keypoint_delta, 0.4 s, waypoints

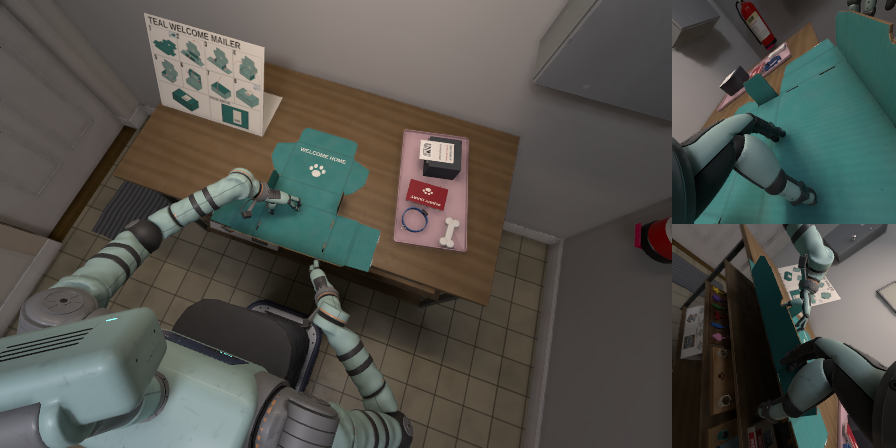R -36 956 155, 8 96 26, -38 -21 90, 58, tips 13 4 105, 17 75 106, 3 75 106. L -161 983 383, 5 99 -12, -98 3 -19, 78, tips 13 5 104, 18 -84 106, 3 -87 105. Base. Camera 1797, 1 95 32, 100 -1 0

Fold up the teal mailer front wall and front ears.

R555498498485501477503505493t500500500i500500500m500500499 L503513500507495499476502491t499497500i500499499m501507503 B500500500
